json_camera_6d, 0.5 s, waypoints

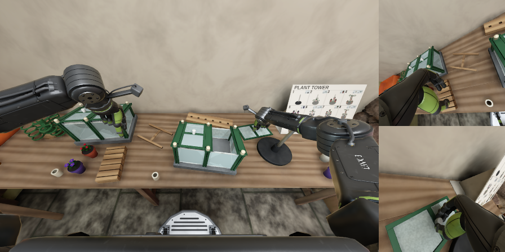R 427 15 813, -1 66 75, 73 -51 45, 9, tips 15 29 124, 24 54 125, 5 54 125, -9 40 61, -21 40 55. L -252 16 471, -2 84 55, 34 52 -78, 28, tips 15 -25 124, 24 -68 125, 6 -68 125, -10 -40 66, -21 -39 59. Base. Head 0 49. Camera 648, 0 -66 -75
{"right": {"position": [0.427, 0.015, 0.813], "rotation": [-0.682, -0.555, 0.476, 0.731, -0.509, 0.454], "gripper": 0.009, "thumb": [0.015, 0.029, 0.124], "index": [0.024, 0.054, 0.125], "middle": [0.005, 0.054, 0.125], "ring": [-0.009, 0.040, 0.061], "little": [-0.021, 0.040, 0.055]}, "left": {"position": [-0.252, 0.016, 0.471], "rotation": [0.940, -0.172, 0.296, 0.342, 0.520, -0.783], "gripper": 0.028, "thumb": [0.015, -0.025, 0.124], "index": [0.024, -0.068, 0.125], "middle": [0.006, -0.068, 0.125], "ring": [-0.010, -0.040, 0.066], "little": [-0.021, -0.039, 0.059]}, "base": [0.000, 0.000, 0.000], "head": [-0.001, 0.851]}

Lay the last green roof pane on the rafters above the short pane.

{"right": {"position": [0.426, -0.008, 0.788], "rotation": [-0.719, -0.527, 0.453, 0.694, -0.528, 0.489], "gripper": 0.000, "thumb": [0.016, 0.040, 0.121], "index": [0.023, 0.049, 0.123], "middle": [0.005, 0.049, 0.122], "ring": [-0.009, 0.040, 0.058], "little": [-0.021, 0.041, 0.053]}, "left": {"position": [-0.252, 0.016, 0.471], "rotation": [0.939, -0.172, 0.296, 0.342, 0.520, -0.782], "gripper": 0.028, "thumb": [0.015, -0.026, 0.124], "index": [0.024, -0.068, 0.125], "middle": [0.006, -0.069, 0.125], "ring": [-0.010, -0.040, 0.066], "little": [-0.021, -0.039, 0.059]}, "base": [0.000, 0.000, 0.000], "head": [0.000, 0.851]}
